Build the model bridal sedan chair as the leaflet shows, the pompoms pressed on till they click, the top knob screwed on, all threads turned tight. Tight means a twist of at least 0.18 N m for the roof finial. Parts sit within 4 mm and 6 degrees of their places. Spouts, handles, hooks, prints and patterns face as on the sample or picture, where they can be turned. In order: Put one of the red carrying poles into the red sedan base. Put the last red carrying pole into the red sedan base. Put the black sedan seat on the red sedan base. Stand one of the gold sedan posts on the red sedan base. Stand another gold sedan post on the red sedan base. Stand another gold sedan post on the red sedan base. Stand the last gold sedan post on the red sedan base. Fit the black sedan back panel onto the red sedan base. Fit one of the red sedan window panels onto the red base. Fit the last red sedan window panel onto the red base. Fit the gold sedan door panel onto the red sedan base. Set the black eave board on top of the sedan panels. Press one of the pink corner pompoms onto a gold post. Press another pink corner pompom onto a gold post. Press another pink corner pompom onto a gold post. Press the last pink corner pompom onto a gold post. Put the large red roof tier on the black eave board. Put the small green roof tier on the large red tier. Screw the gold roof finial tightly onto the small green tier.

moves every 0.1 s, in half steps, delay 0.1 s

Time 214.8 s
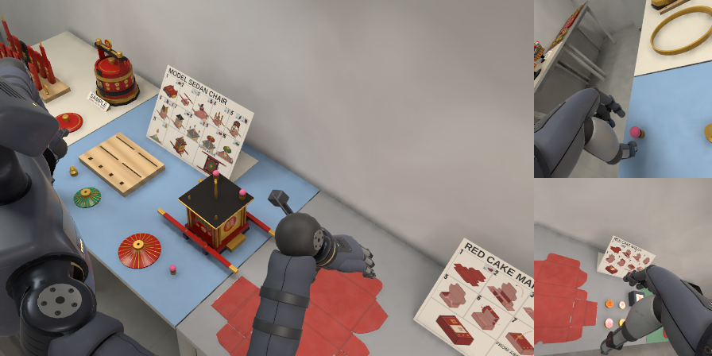C547 R543703380500600500589500545096t515488623i521606624m504606625r487607622l472604602e500695302 L325825539500600500599500489029t515483624i515423626m506457574r490460566l478461559e345700519

L502526499t500494500i500505500e517524501
L502534499t500495500i500506500
L504534501499500498500t500496500i500506500
L499528498t500497500i500506500
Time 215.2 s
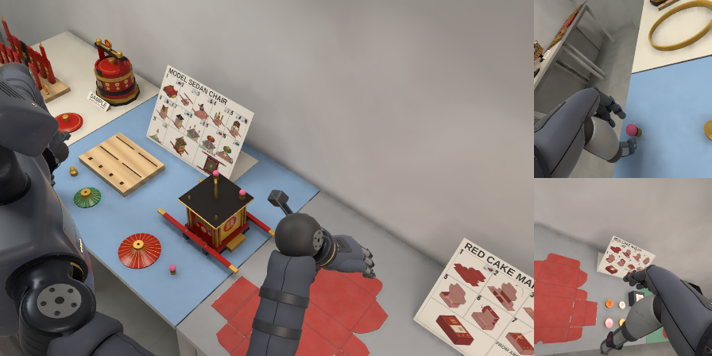C547 R543703380500600500589500545096t515488623i521606624m504606625r487607622l472604602e500695302 L326831539500600500599500488021t515478624i515428626m506457574r490460566l478461559e349707519

L498518499t500497500i500506500
L499510498t500497500i500506500
L500502500t500496500i500506500
Lt500496500i500506500
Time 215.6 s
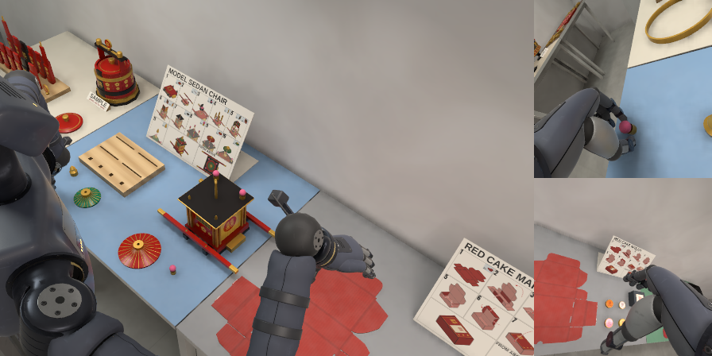C547 R543703380500600500589500545096t515488623i521606624m504606625r487607622l472604602e500695302 L326834539501600500599499488014t515475624i515436626m506457574r490460566l478461559e350709518

Lt500496500i501507500
Lt500496500i501507500
Lt500496500i501507499
Lt500496499i500506498
